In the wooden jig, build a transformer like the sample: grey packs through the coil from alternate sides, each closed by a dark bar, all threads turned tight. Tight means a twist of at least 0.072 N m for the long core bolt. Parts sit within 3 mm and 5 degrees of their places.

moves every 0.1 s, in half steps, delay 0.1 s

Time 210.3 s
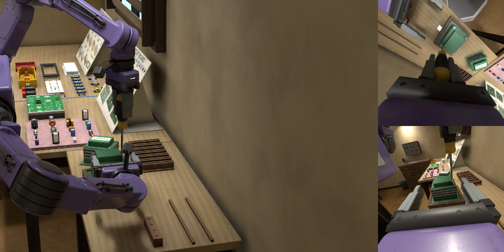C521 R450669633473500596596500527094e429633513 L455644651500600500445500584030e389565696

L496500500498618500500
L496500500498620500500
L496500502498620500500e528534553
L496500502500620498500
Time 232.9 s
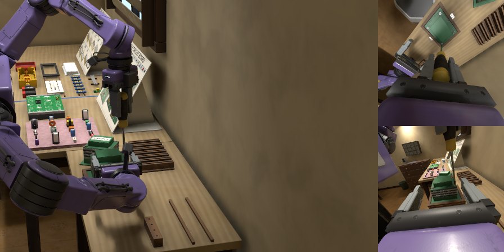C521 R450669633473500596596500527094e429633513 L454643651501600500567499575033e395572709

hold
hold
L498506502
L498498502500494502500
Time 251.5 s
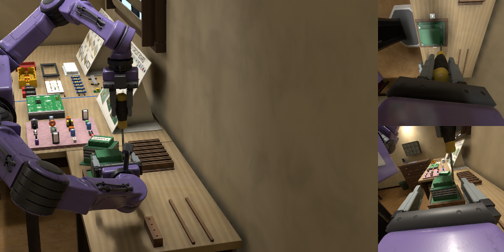C521 R450669633473500596596500527094e429633513 L454644651501600500600499491033e402583718

L500506504500538502500
hold
hold
hold
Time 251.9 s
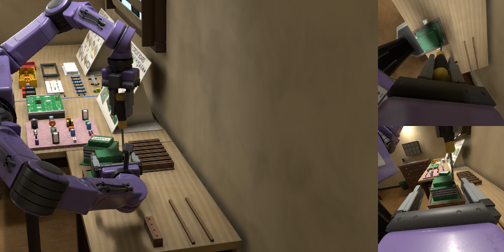C521 R450669633473500596596500527094e429633513 L454644652501600499595499468033e404586719

L500506500502520502500
L500506500502540502500
L500506502502570502500
L500506504500590502500e523542516
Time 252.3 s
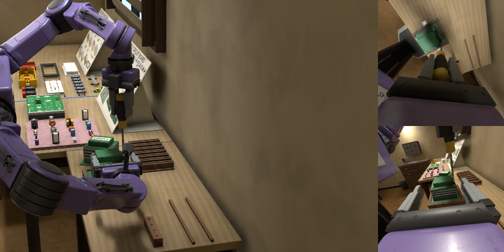C521 R450669633473500596596500527094e429633513 L454644652500600500589500455033e405588719

L500506504500602502500
L502506504500606500500
L502506504500608500500e523552512
L502506504500602500500
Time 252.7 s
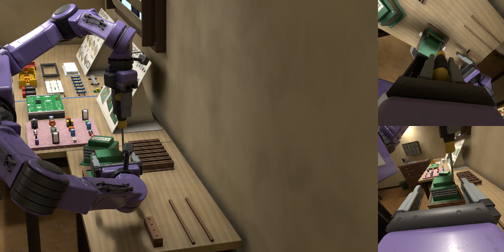C521 R450669633473500596596500527094e430633513 L455644652500600500548500412033e409595722

L502506504500572500500
L502506504500538500500
hold
hold
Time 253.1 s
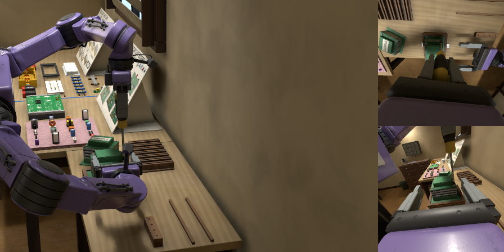C521 R450669633473500596596500527094e430633513 L455644652500600499512499401033e410599723

hold
L502506500502524502500
L502506500502548500500e512528499
L502506500502584500500
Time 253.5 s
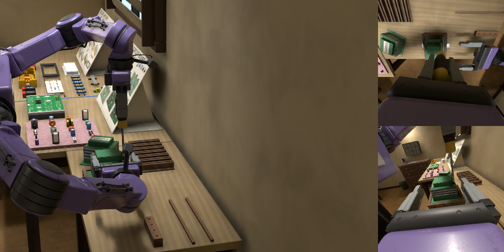C521 R450669633473500596596500527094e430633513 L455644652500600500504500400033e411601723

L502506502500608500500
L502506502500624500500e520562500
L504506502500622500500
L504506502500588500500
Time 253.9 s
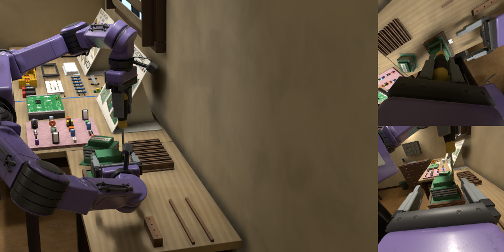C521 R450669633473500596596500527094e429633513 L455644652500600500444500417033e414609722

hold
L502506502498516500500
hold
hold
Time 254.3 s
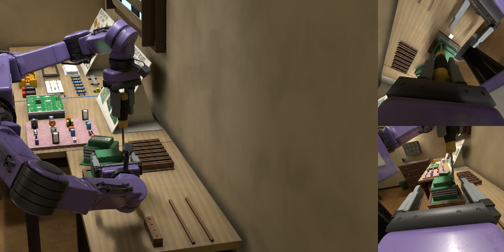C521 R450669633473500596596500527094e429633513 L455644652500600500423500437033e415612722

L502498500
L502492500500494500500
L500490502500452500500e494474499
L500490502500406500500e486456503
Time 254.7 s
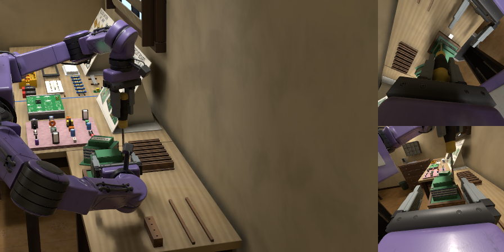C521 R450669633472500596596500528094e429633513 L455644652500600500424500435033e415610722

L498494502500374500500e480442504
L498498500500362500500
L498498500500360500500e474436498
L498500500500358500500
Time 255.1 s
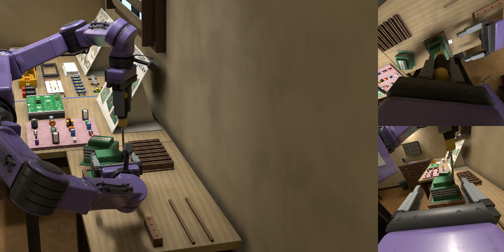C521 R450669633472500596596500528094e429633513 L455643652500600500488500401033e411600722

L498498500500358500500e473440490
L498498500500358500500
L498498498500358500500e471440481
L500498498500358500500
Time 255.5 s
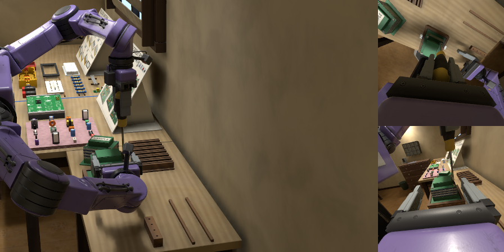C521 R450669633472500596596500528094e429633513 L454643652500600500568500427033e405589720

L500498498500360500500e470442471
L500498498500360500500
L500498498500358500500e467446463
L500498500500358500500
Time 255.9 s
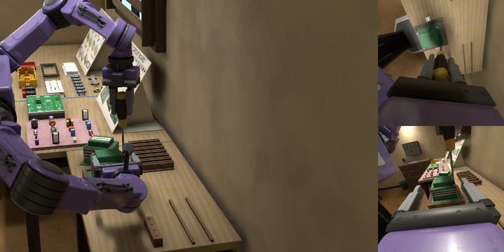C521 R450669633472500596596500528094e429633513 L455643651500600500600500504033e400578714

L502498500500358500500e466452455
L502500500500358500500
L502500498500358500500
L502498500500358500500e465460443
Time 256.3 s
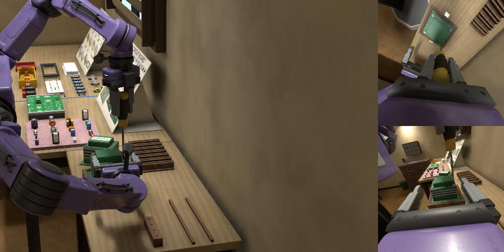C521 R450669633472500596596500528094e429633513 L455643651500600500561500579033e393570706

L502498500500360500500
L502498502500360500500
L502502502500360500500
L502504502500366500500e471480437
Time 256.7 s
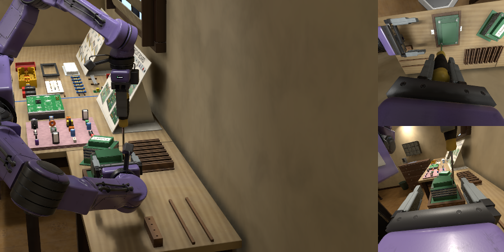C521 R450669633472500596596500528094e429633513 L455643651500600500480500598033e387564694

L500508500500406500500
L500512502500452500500
hold
L500506500500500500500
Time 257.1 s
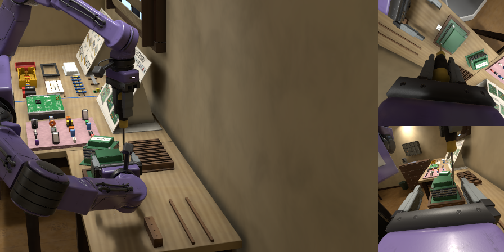C521 R450669633472500596596500528094e429633513 L455644651500600500433500575033e385562689

L500506500500520500500
L500506500500542500500
L500506500500570500500
L500506500500592500500
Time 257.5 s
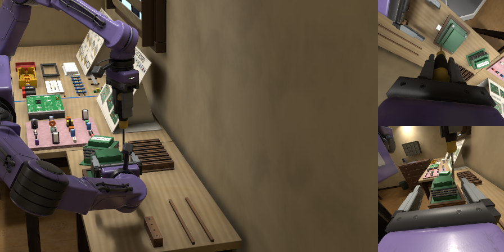C521 R450669633473500596596500527094e429633513 L455644651500600500444500583033e386563691

L500506500500608500500
L500506500500614502500e533526559
L498506500500614502500
L498506502500608502500
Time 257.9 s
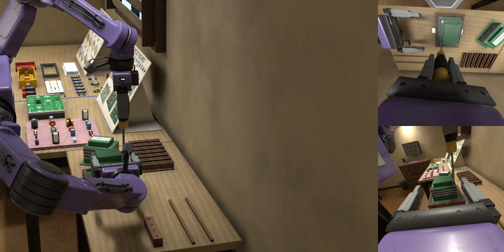C521 R450669633473500596596500527094e429633513 L455644651501600501503499600033e391567700

L500506502498576502500
L500506502
L500506502500514502500
hold
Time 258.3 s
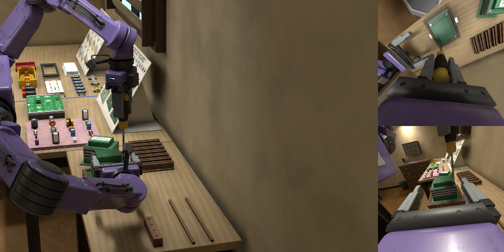C521 R450669633473500596596500527094e429633513 L455644651500600500542500591033e393569704

hold
L500506502500520500500
L500506502500542502500
L500506502500570502500e523528532
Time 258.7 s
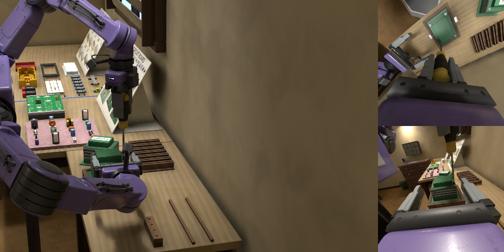C521 R450669633473500596596500527094e429633513 L455644651501600500548500588033e394570705

L500506502500590502500
L498506502500602502500
L498506502500606500500e531542541
L498506502500608500500
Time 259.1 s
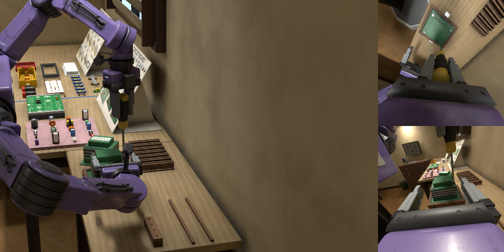C521 R450669633473500596596500527094e429633513 L455644651500600500585500552033e398575711

L500506504500604502500
L502506504500574502500
hold
L500506502
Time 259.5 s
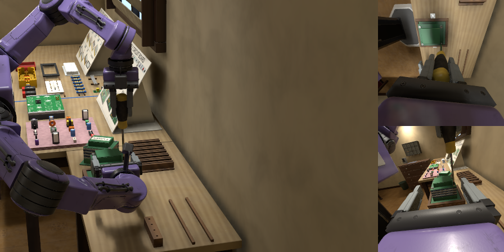C521 R450669633473500596596500527094e429633513 L455644651500600500600500501033e401580715

hold
hold
L500506502500520502500
L500506502500542502500
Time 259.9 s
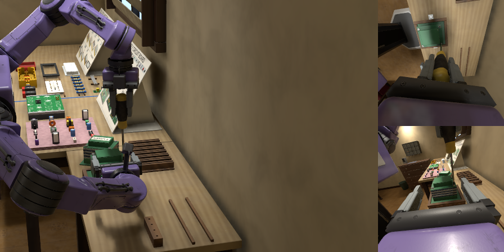C521 R450669633473500596596500527094e429633513 L454644651500600500600500499033e401581716

L500506502500570500500e520536520
L500506504500590500500
L502506504500602500500
L502506504500606502500e524550520
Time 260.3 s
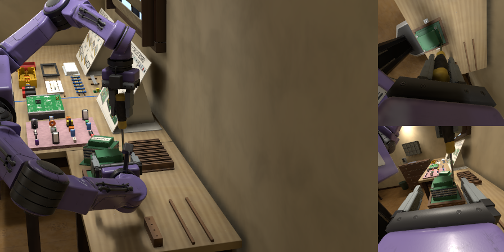C521 R450669633473500596596500527094e429633513 L454644651500600500591500458033e404586719

L502506504500608502500
L502506504500602500500
L502506504500572500500
L502506502500538500500
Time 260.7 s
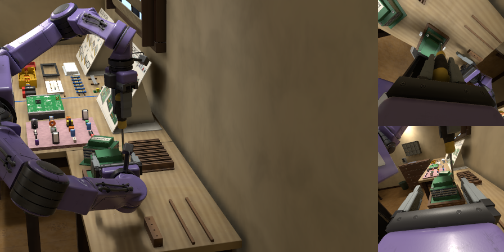C521 R450669633473500596596500527094e429633513 L454644652500600500550500413033e408593721

L502506502
hold
hold
L502506502500520500500e508518505
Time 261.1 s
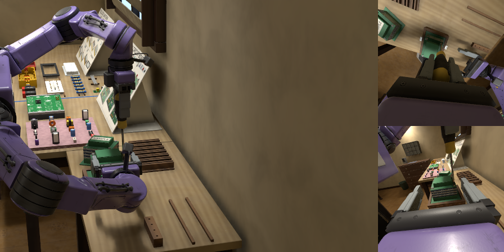C521 R450669633473500596596500527094e429633513 L455644652500600500541500409033e408594721

L502506502500542500500
L502506502500568500500
L502506502500588500500
L502506502500602500500e519552508
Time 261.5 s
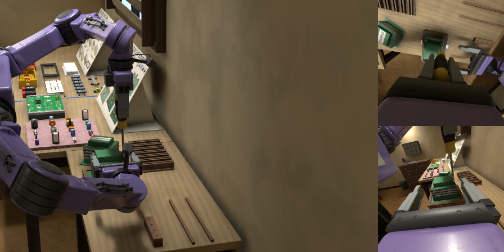C521 R450669633473500596596500527094e429633513 L455644652500600500516500401033e410598722

L502506502500608500500
L504506502500608500500
L504506502498602502500e518554502
L504506502498572500500
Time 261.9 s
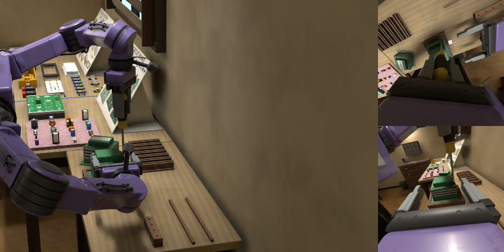C521 R450669633473500596596500527094e429633513 L455644652500600501454500411033e413606722

L502506502498538500500
hold
hold
L502506502500502500500
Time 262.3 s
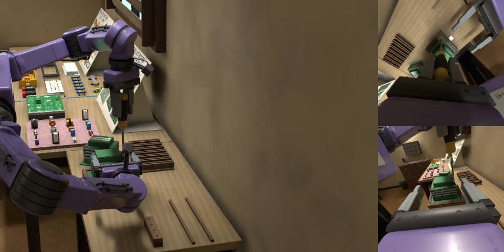C521 R450669633473500596596500527094e429633513 L455644652500600500435500424033e414609723

hold
L502498502
L502492502500494500500
L500490502500454500500
L500490500500406500500e484452501
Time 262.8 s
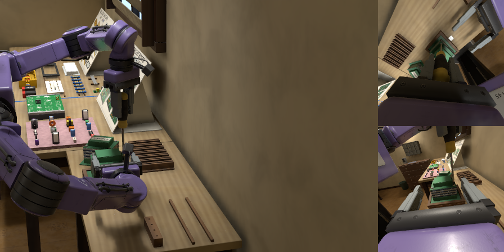C521 R450669633473500596596500527094e429633513 L455644652500600500441500419033e413607723

L498494500500374500500e478440498
L498498500500362500500
L498500500500360500500e472438494
L500498500500358500500
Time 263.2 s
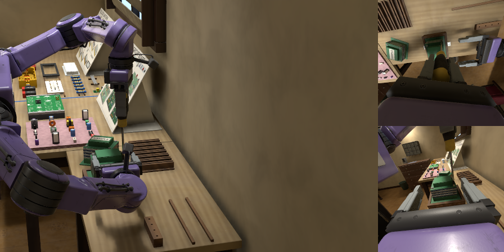C521 R450669633472500596596500528094e429633513 L455643652500600500516500401033e409596722

L500498498500358500500e473442486
L500498498500358500500
L498498498500358500500e470442475
L500498500500358500500
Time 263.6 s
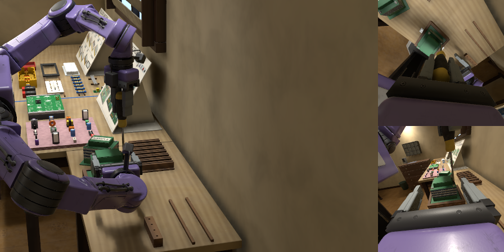C521 R450669633472500596596500528094e429633513 L455643651500600500586500449033e404586719

L500498500500358500500e467444467
L500498498500360500500
L500498498500360500500e467448459
L502498498500358500500
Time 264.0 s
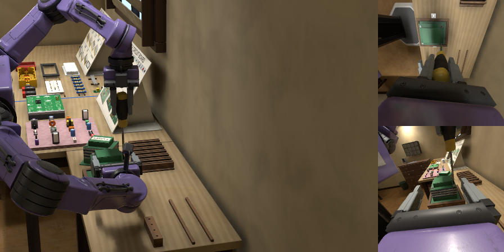C521 R450669633472500596596500528094e429633513 L455643651500600500595500532033e398576712

L502500500500358500500
L502500500500358500500e464458447
L502498502500358500500
L502498502500358500500
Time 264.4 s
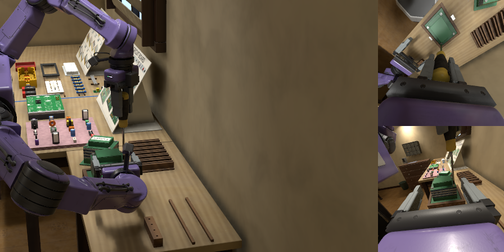C521 R450669633472500596596500528094e429633513 L455643651500600500537500593033e392568703

L502498502500360500500e465468437
L500500500500360500500
L500502500500360500500
L500504502500366500500e478488452
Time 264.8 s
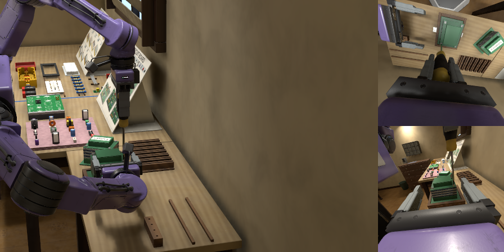C521 R450669633472500596596500528094e429633513 L455643651500600500453500588033e386563691

L500508502500406500500
L500512502500452500500e502502498
hold
L500506500500500500500
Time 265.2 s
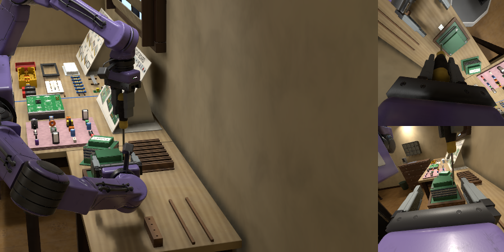C521 R450669633472500596596500528094e429633513 L455644652500600500421500562033e385562688

L500506500500520500500
L500506500500542500500
L500506500500570500500
L500508500500592500500
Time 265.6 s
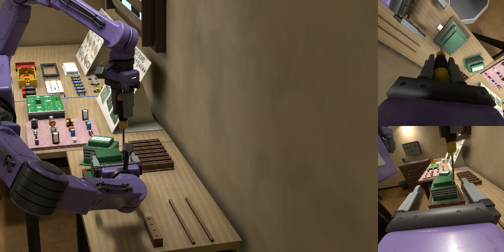C521 R450669633473500596596500527094e429633513 L455644651500600500435500576033e386563691

L500506500500608502500
L500506500500612502500e533526559
L500506500500614502500
L500506502498608502500
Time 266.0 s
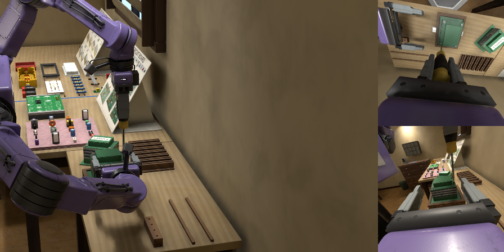C521 R450669633473500596596500527094e429633513 L455644651501600501494499600033e390566699

L500506502498576502500
L500506502500540502500
hold
hold
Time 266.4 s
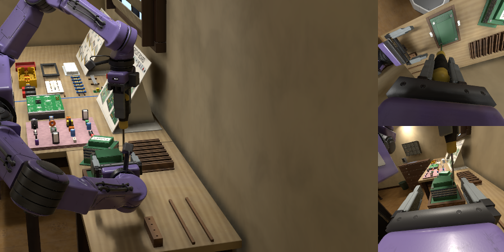C521 R450669633473500596596500527094e429633513 L455644651500600500526500596033e393569704

hold
L500506502500520500500
L500506502500540500500
L500506502500570500500e521524532
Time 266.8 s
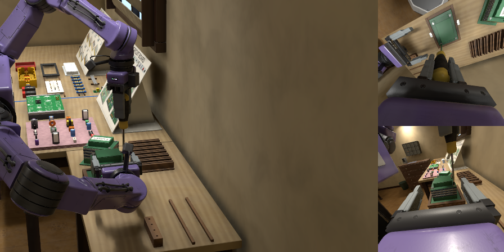C521 R450669633473500596596500527094e429633513 L455644651500600500532500595033e393569704

L500506502500590502500
L500506502500602502500
L500506502500606502500e531542539
L498506502500608500500
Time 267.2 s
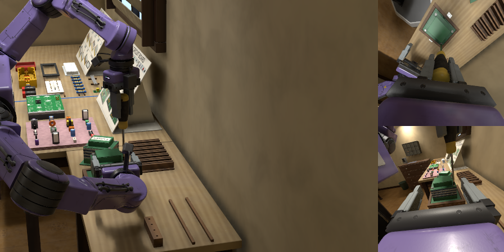C521 R450669633473500596596500527094e429633513 L455644651500600500580500560033e398575711

L498506502500604500500
L500506502500574502500
hold
hold
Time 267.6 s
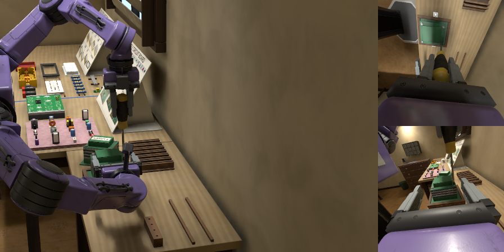C521 R450669633473500596596500527094e429633513 L455644651500600500598500517033e401580715

L500506502500504500500
hold
hold
L500506502500520500500
